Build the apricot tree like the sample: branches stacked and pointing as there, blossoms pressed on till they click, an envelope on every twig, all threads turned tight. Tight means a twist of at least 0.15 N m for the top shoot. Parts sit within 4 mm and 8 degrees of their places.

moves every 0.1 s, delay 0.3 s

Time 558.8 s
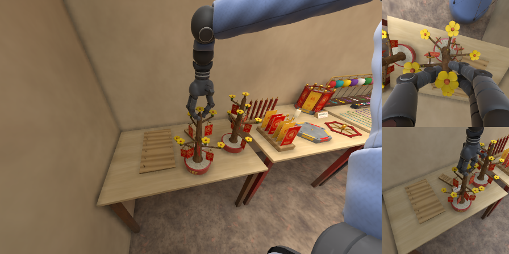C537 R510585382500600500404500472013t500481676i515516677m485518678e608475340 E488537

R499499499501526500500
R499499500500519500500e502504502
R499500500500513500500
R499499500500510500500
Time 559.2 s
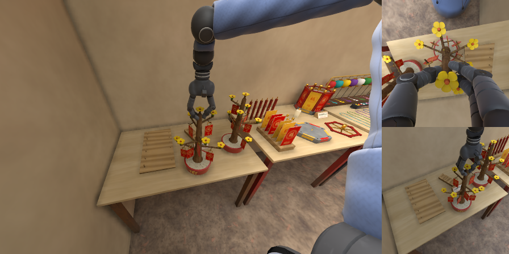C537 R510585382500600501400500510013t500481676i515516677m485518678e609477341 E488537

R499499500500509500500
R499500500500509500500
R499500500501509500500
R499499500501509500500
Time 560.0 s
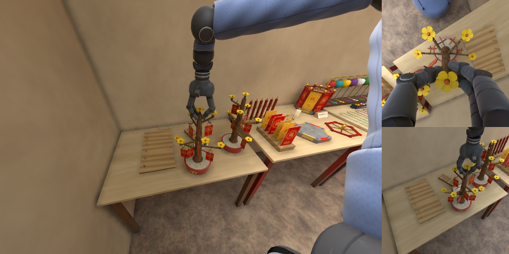C537 R510585381500600500408500539013t500481676i515516677m485517678e610478342 E488537

R500500500500510500500e498494496
R500500500501516500500e497491494
R499500500501523500500
R500500500500526500500
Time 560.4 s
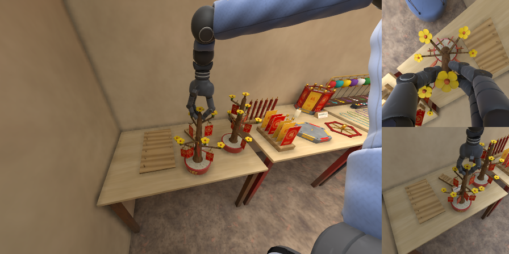C537 R510586381500600500414500551013t500481676i515516677m485517677e609476341 E488537

R500500500500525500500e502505503
R500500500500516500500
hold
R499498499500497500500
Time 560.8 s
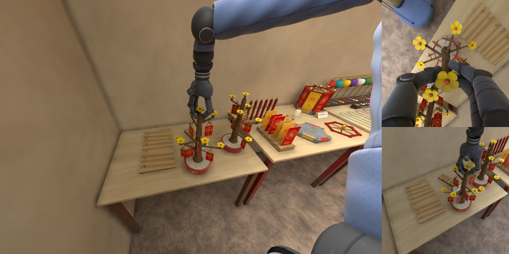C537 R510586381500600500436500577013t500481676i515515677m485517677e609476341 E488537

hold
hold
hold
hold
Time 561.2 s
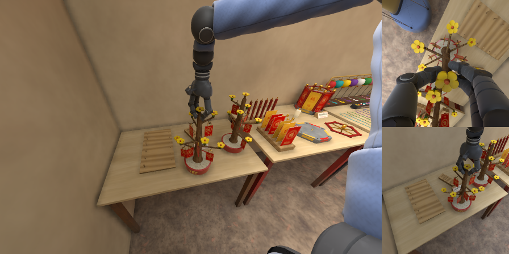C537 R509586381500600500437500578013t500481676i515515677m485517677e608476341 E488537

R500498499t500509497i500494498m500492497
R500497499t500501500i500499500m500499500
R500494499t500499500i500501500m500501500
R499490499t500498500i500502500m500502500
R499486499t500497499i500503499m500503499
R499484498t500493500i500508500m500507500
R499480498t500485500i500516500m500515500
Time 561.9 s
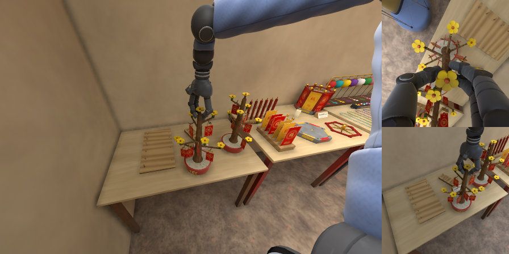C537 R510584381500600500437500578017t500479677i515518678m485519678e609475340 E488537

R499476499t500479500i500523500m500522500e499488490
R499471499t500476500i500525500m500524500e494475480
R499468498e493473478
R499470498e495482484
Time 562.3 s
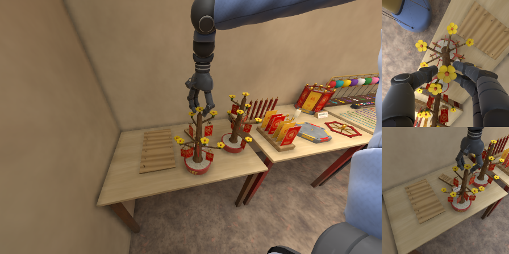C537 R510576381500600500437500578046t500464677i515533678m485533678e608471337 E488537

R499476499e497490491
R499484500
R500489499
hold
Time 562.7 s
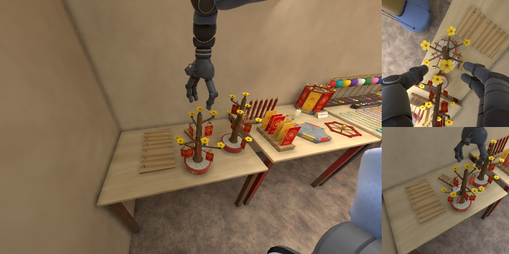C537 R510564381500600500437500578079t500448677i515550678m485550678e606462329 E488537

R499496498
hold
hold
R498515499501509500500t500504500i500496500m500496500
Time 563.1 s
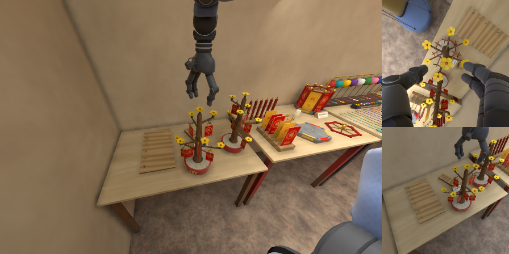C537 R510562381500600500437500578080t500448677i515550678m485550678e606461328 E488537

R498528499501517499500t500512500i500488500m500488500
R499524500500514499500t500512500i500488500m500488500
Rt500512500i500488500m500488500
Rt500502500i500499500m500499500
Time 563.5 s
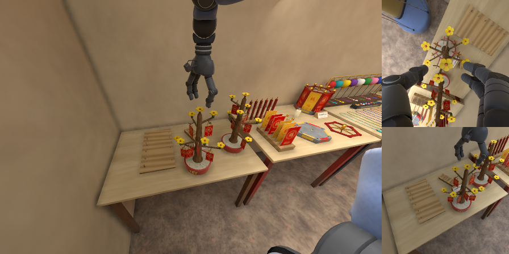C537 R509568381500600501447500585071t500452677i515546678m485546678e606464332 E488537

Rt500507498i500494499m500495499
Rt500505500i500495500m500495500
Rm500496500
Rt500501500i500499500m500500501
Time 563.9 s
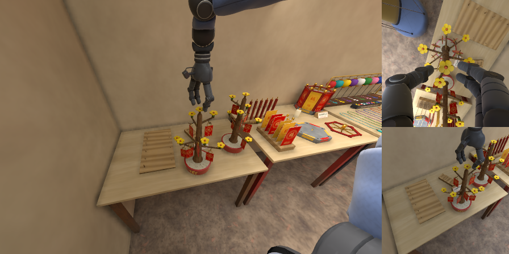C537 R509570381501600501451500587052t500462676i515537678m485537678e606466333 E488537

R499499499t500508498i500494499m500494499
R499499499t500501500i500499500m500498500
Rt500504499i500497499m500496499
Rt500496501i500502501m500501501
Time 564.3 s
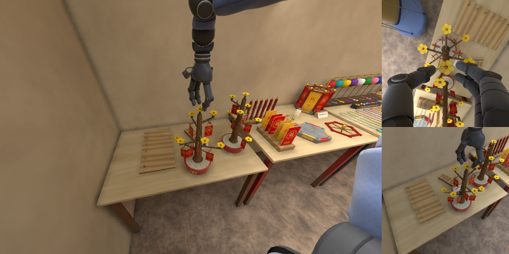C537 R509570381501600501451500587042t500468676i515532678m485533678e606466333 E488537

Rt500497501
R499504499e501502501
R499512498e502506504
R499519498e503510508
R499523499e503512511
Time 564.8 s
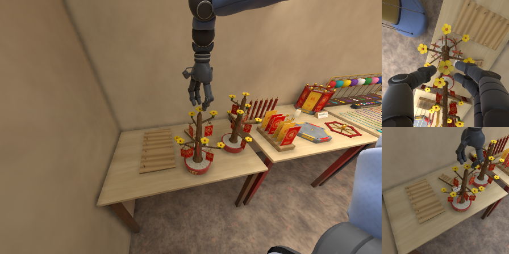C537 R509570381501600501451500587041t500468676i515531678m485531678e606466333 E488537

R499523499e503512511
R499522498e503513511
R499516498e503511508
R499507498e503506504
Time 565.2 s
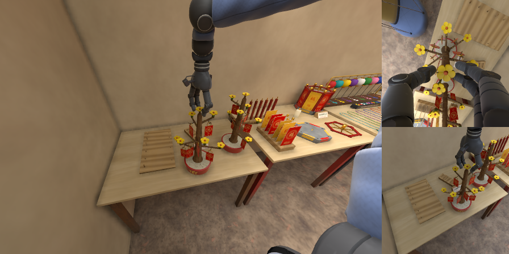C537 R509580381501600500451500587042t500467677i515532678m485531678e606470336 E488537

Re502503501
R499498499
hold
R499499499t500505500i500495500m500494500
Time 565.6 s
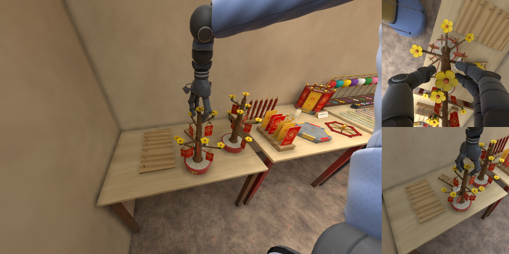C537 R509585381501600501451500587042t500467677i515532678m485531678e606472338 E488537

R499501499
Rt500505500i500494500m500494500
Rt500505500i500495500m500494500
Rt500505500i500495500m500494500
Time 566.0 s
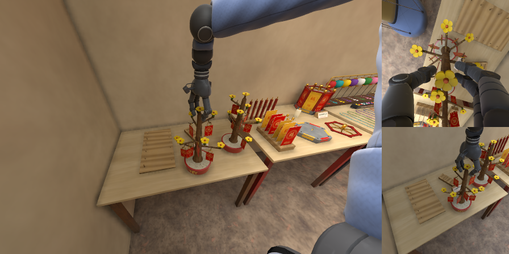C537 R509585381501600501451500587035t500471677i515528678m485527678e606472338 E488537

Rt500505500i500495500m500494500
Rt500505500i500495500m500494500
Rt500505500i500495500m500494500
Rt500499500i500494500m500494500
